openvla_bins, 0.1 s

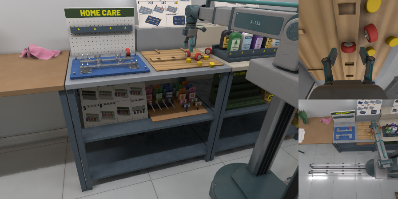R 255 -329 1284, -1 87 49, 28 47 -84, 65. Base. Camera 1202, 1 -87 -49

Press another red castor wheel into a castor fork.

128 133 131 128 128 128 172 128 128 128
